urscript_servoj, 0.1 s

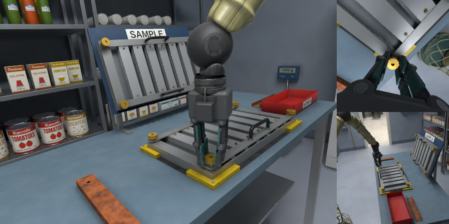R joints 138 -15 22 98 -7 -38 118, 712 94 63, 1 0 -100, -100 -5 -1, 25. Torso joints 605. Base. Camera 577 499 295, 48 -83 -29, -87 -48 -8
servoj([2.4048, -0.2638, 0.3808, 1.7076, -0.1149, -0.6558, 2.0646])
rq_move(198)
set_torso([0.605])
set_base([0.000, 0.000, 0.0000])

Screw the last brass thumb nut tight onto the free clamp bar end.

servoj([2.3989, -0.2496, 0.3922, 1.7066, -0.1476, -0.6586, 2.1259])
rq_move(210)
set_base([0.000, 0.000, -0.0004])
